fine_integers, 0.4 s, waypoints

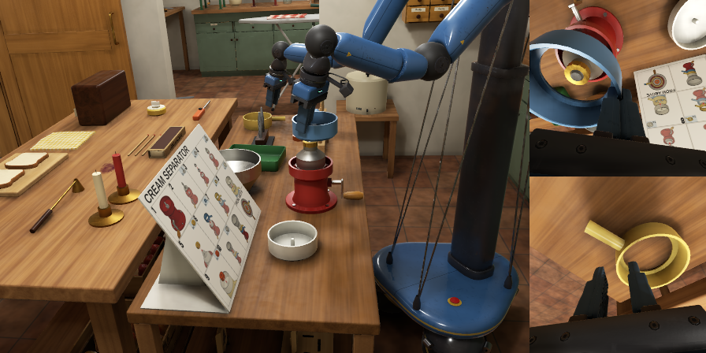R 462 -602 95, 14 -23 -96, 85 52 -1, 29. L 679 151 254, 13 -22 -97, 85 52 0, 5. Base. Camera 1182 1211 664, -31 -85 -42, -93 37 -6
46202,-60157,9544,14164,25307,-2017,2871,67908,15106,25422,14280,25402,-1858,482,0,0,0

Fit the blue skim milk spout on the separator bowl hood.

46157,-63254,9257,14589,25194,-2010,2871,67971,14430,25411,14320,25307,-1916,36,0,-7,-1
